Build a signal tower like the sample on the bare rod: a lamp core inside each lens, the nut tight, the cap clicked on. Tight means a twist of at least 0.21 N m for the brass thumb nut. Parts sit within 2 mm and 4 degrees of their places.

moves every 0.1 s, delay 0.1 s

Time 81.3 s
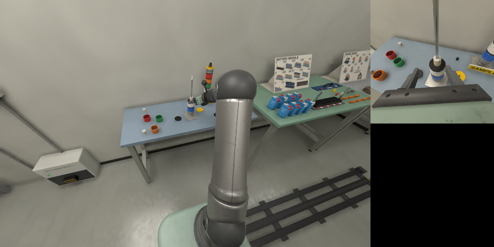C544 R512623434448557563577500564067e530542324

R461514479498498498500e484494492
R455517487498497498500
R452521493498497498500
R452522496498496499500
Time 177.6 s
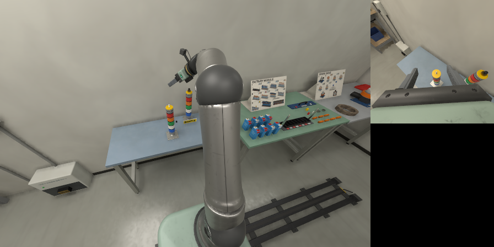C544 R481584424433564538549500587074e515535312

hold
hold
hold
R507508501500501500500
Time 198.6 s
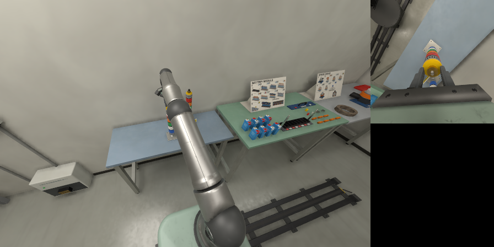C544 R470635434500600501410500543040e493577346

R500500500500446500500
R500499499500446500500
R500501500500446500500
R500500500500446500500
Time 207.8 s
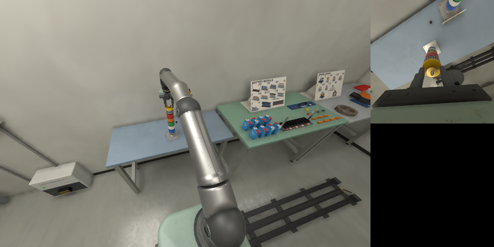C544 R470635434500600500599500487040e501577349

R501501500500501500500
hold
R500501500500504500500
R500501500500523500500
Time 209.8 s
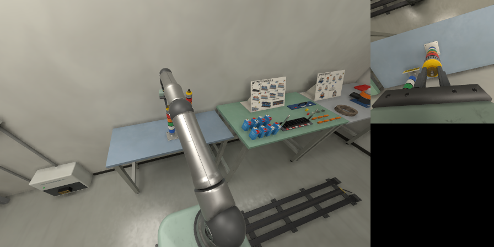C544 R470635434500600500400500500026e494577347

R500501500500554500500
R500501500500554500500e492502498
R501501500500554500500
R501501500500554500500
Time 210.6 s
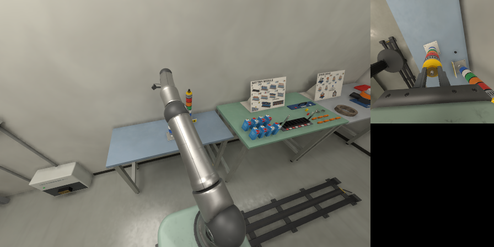C544 R470636434500600500508500600026e490579346

R501501500500554500500
R501501500500555500500
R500501500500551500500
R500501500500531500500
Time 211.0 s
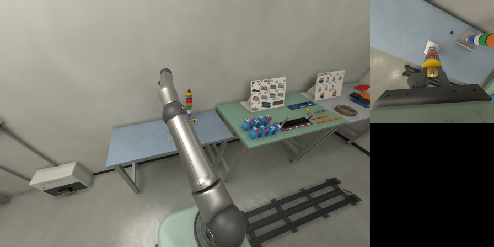C544 R470636434500600501578500562026e488580345

R500501500500511500500
hold
hold
R501501500500499500513
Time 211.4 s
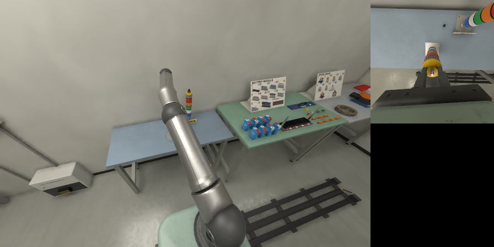C544 R470636434500600501593500538026e487580345

hold
R500500500500500500500
hold
R500500500500496500500
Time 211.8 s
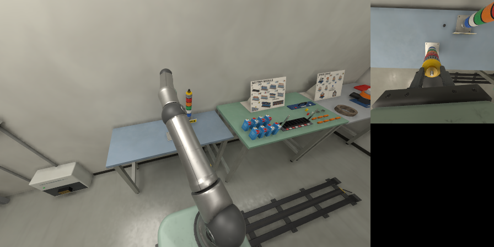C544 R470636434500600500593500538039e487580345

R500500500500477500500
R500500500500457500500
R500500500500448500500
R500500500500446500500
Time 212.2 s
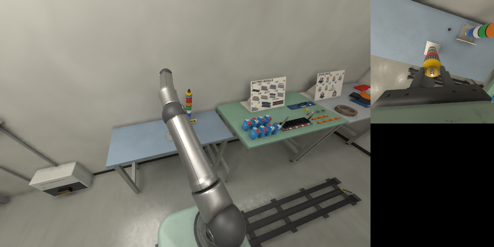C544 R470636434500600500575500567039e488580345

R500499500500446500500
R500499500500446500500e502500501
R500500500500446500500
R500501500500446500500
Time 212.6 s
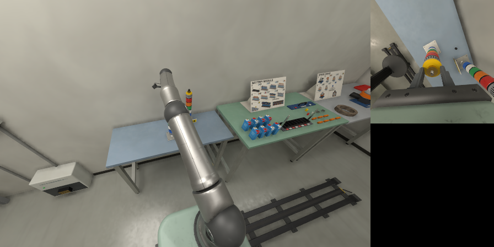C544 R470636434500600500502500600039e490579346

R501500500500446500500
R500500500500446500500
R500500500500446500500
R500500500500446500500
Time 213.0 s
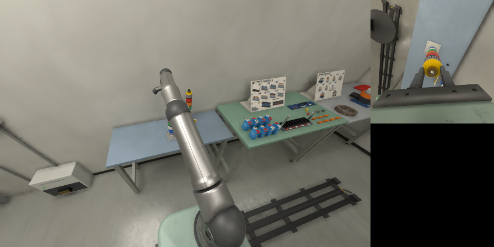C544 R470636434500600500428500570039e492578346

R500500500500446500500
R500500500500446500500
R500499500500446500500
R499500500500446500500
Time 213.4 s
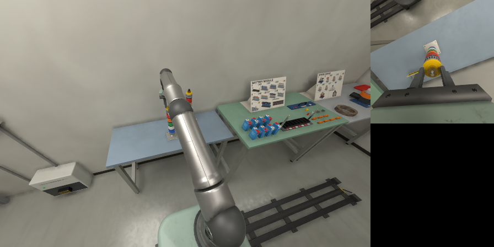C544 R470636434500600500400500495039e494577347

R500500500500446500500
R501500500500446500500
R500500500500446500500
R500500500500446500500
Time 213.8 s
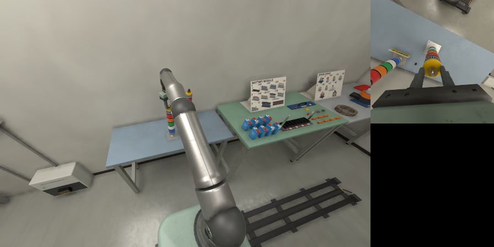C544 R470636434499600500436500423039e496577347

R500500500500446500500
R500500500501446500500
R500500500501446500500e501497500
R500500500500446500500
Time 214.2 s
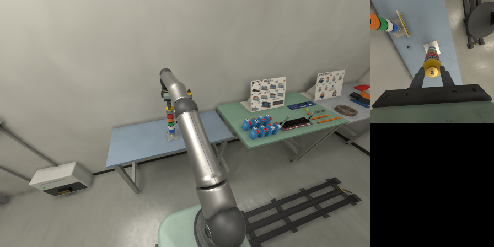C544 R470636434500600500513500401039e499577348

R499500500500446500500
R501501500500446500500
R500500500500446500500
R500500500500450500500
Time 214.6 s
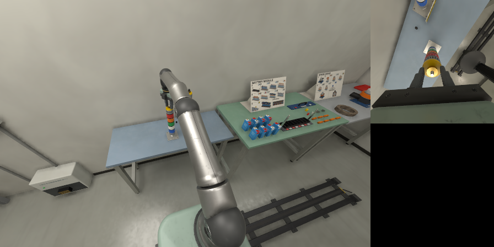C544 R470636434500600500582500442039e500577349

R500500500500469500500
hold
hold
R500500500500500500476
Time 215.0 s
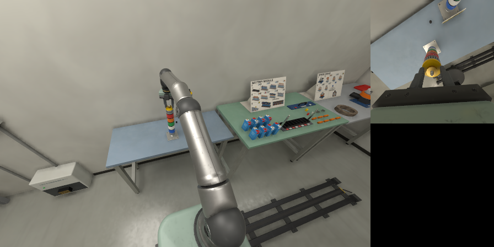C544 R470636434500600500599500487039e501577349

hold
hold
hold
R501500500500504500500
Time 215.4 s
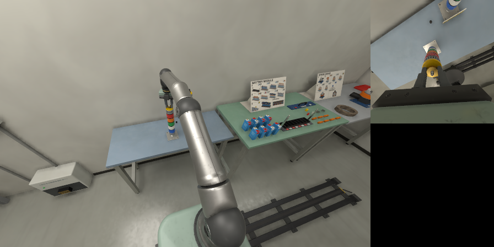C544 R470636434500600500599500487026e501577349

R501500500500523500500
R500500500500543500500
R500500500500553500500
R500500500500555500500
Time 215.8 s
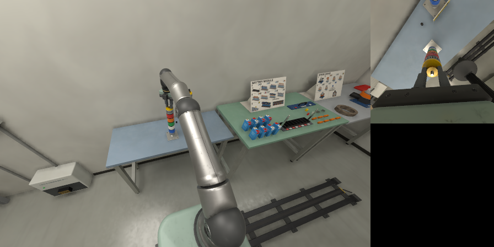C544 R470636434500600500584500446026e501577349

R501500500500554500500
R501500500500554500500
R501500500500554500500
R500500500500554499500
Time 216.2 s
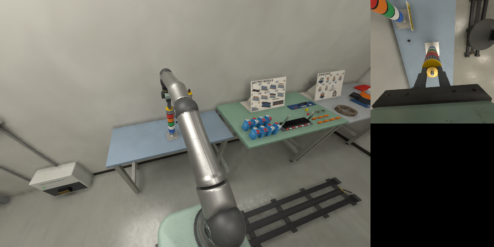C544 R470636434499600500517500401026e499577348

R500500500500554499500
R500500500500554500500
R501500500500554500500
R501500500500554500500
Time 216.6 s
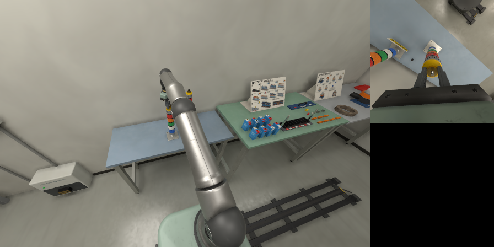C544 R470636434500600500440500420026e497577347

R501500500500554500500
R500500500500554500500
R500500500500555500500
R500500500500555500500
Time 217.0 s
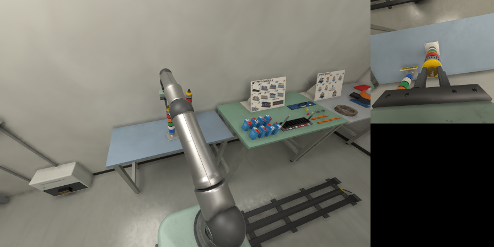C544 R470636434500600500400500490026e494577347

R500500500500554500500
R500500500500554500500e492503498
R500500500500554500500
R500500500500554500500
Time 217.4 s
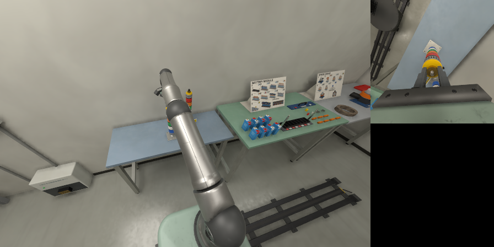C544 R470636434500600500425500567026e492578346

R500500500500554500500
R500500500500554500500
R500500500500554500500
R500500500500554500500
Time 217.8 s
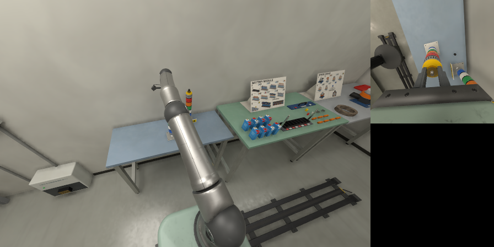C544 R470636434500600500498500600026e490579346

R500500500500554500500
R500500500500554500500
R500500500500554500500
R500500500500551500500
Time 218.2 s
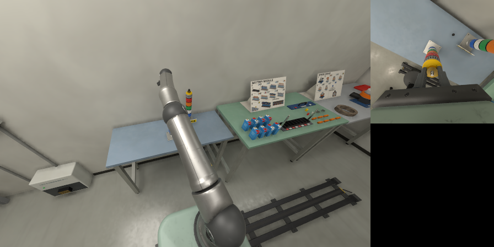C544 R470636434500600500572500570026e488580345

R500500500500532500500
hold
hold
hold
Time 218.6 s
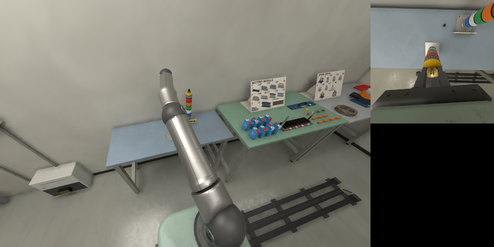C544 R470636434500600500593500537026e487581345

R500500500500500500513
hold
hold
hold
R500500500500488500500
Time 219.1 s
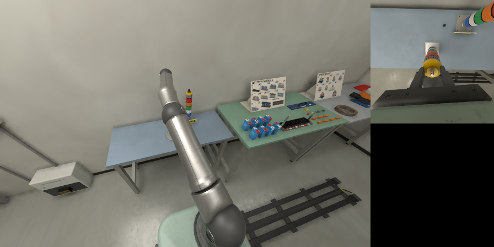C544 R470636434500600500593500537039e487581345

R500500500500466500500
R501500500500451500500
R500500500500446500500
R500500500500446500500
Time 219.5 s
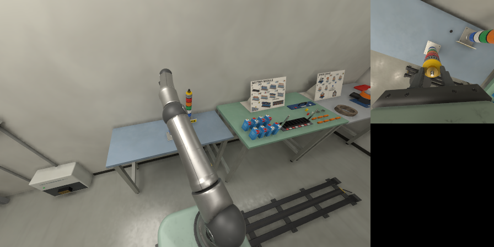C544 R470636434500600500568500573039e489580345

R500500500500446500500e501499500
R500500500500446500500
R499500500500446500500
R501499500500446500500
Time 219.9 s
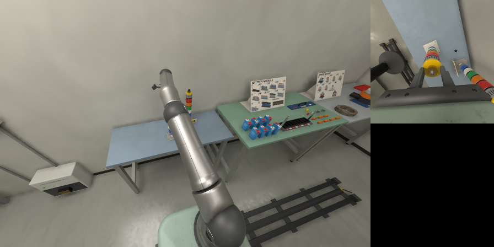C544 R470636434500600500492500600039e490579346

R500500500500446500500
R499500500500446500500
R500500500500446500500
R501500499500446500500
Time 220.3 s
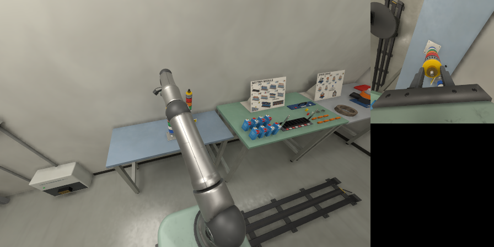C544 R470636434500600501422499562039e492578346

R500500500500446500500
R500500500500446500500
R500500500500446500500
R500500500500446500500
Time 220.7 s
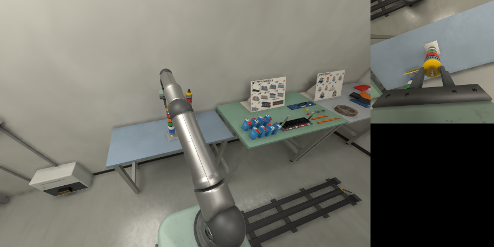C544 R470636434499600500401500484039e494577346

R501500500500447499500
R500500500500446500500
R499500500500446500500
R500500500500446500500
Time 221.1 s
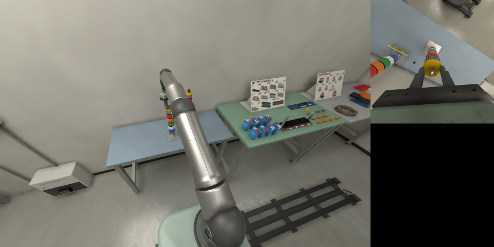C544 R470636434500600500444500417039e497577347

R500500500500446500500
R500500500500446500500
R500500500500446500500e501500500
R500500500500446500500
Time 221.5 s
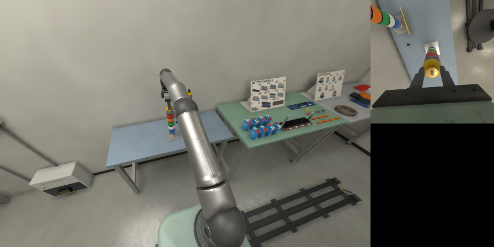C544 R470636434500600500523500403039e499577348

R500500500500446500500
R501500500500446500500
R500500500500446500500
R500499500500459500500
